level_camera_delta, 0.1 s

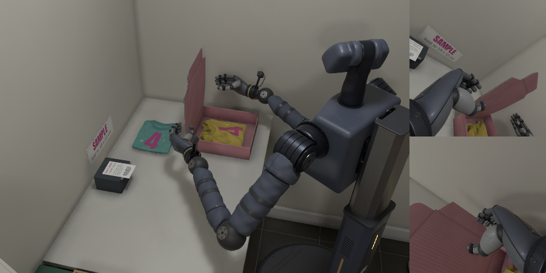R 67 1055 1678, -99 0 -11, -11 0 99, 60, tips 15 10 124, 21 84 125, 4 84 126, -13 85 121, -28 87 109. L -79 1054 1350, 23 0 97, 97 0 -23, 31, tips 15 -24 125, 21 -70 125, 4 -70 125, -12 -71 122, -28 -73 109. Base. Camera 1264, 0 63 77, 100 0 0

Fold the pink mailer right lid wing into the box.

R500501503500500500501t500499500i500500500m500500500r500500500l500499500 L499499502500500500501t500500500i500500500m500500500r500500500l500500500 B500500500
